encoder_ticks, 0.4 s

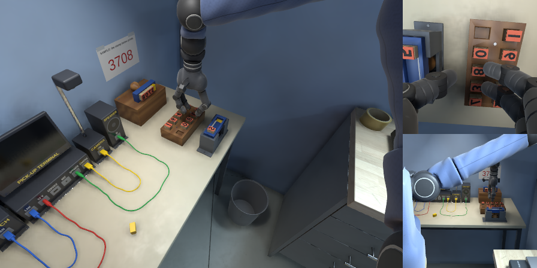R joints -11 115 -4 107 -68 19 120, 559 -709 143, -1 1 -100, 99 -14 -1, 34, tips 0 -29 177, 15 28 178, -15 28 178. Torso joints 613. Base. Camera 344 -139 665, 19 -65 -74, -94 -34 6
1922,3359,2004,3266,1276,2267,3416,34,0,-29,177,15,28,178,-15,28,178,613,0,0,2048

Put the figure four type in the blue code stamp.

1769,3401,2071,3174,1353,2297,3408,34,0,-28,176,15,28,178,-15,28,178,612,0,0,2048
